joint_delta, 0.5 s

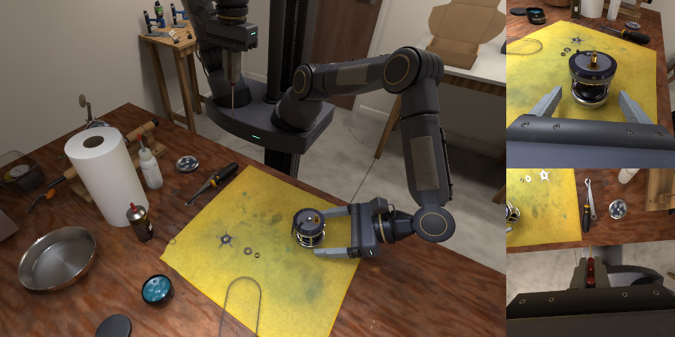R joints -43 33 21 73 -25 92 -115, 353 102 286, 9 0 -100, -1 -100 0, 11. L joints 54 46 7 68 34 86 53, 466 436 34, 29 -83 -48, -93 -37 6, 93. Torso joints 529. Base. Camera 863 514 594, -60 -41 -69, -56 83 0

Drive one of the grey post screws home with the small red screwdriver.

R500500500500500500500489 L485505503531506460492500 B500500500
